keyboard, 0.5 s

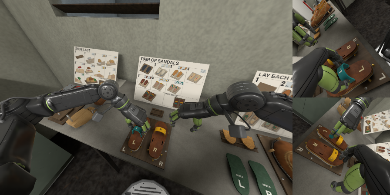R 153 367 221, -1 100 1, -92 -1 39, 61, tips 15 8 124, 24 85 125, 7 85 125, -10 40 66, -22 40 59. L -41 415 233, 0 100 0, -94 0 34, 39, tips 15 -20 124, 24 -74 125, 7 -74 125, -10 -42 56, -22 -42 51. Base. Head 4 42. Camera 1397, 0 68 74, 100 0 0

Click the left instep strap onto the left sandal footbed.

L> a1 f10 w2 q1 x14
